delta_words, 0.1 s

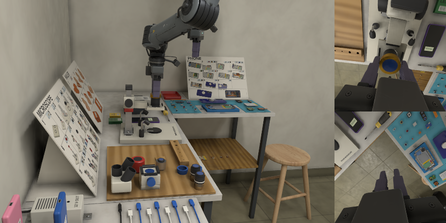R 153 179 1523, 0 100 0, 34 0 94, 17. L -35 319 1244, -1 100 0, -12 0 99, 47. Base. Camera 515, 2 31 95, 100 -5 0

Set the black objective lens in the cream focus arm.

L left 1 down 7 away 1 close 10 B500500500
